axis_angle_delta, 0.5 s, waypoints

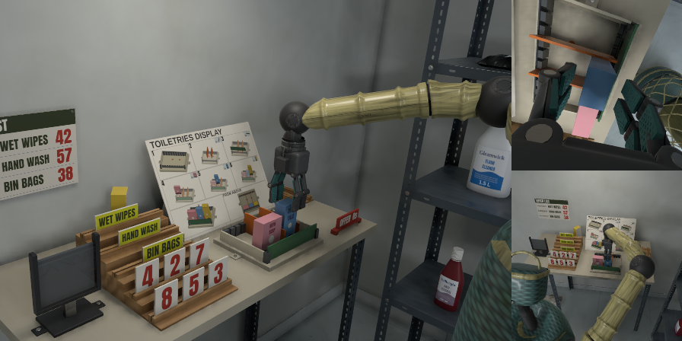R 791 178 145, 0 0 -100, -84 -54 0, 65. Base. Camera -384 630 659, 90 -27 -33, -26 -96 7

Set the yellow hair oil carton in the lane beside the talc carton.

position: -1.1 -0.7 13.9; rotation: -0.05 -0.99 0.12 0.1
base: 0.0 0.0 0.0
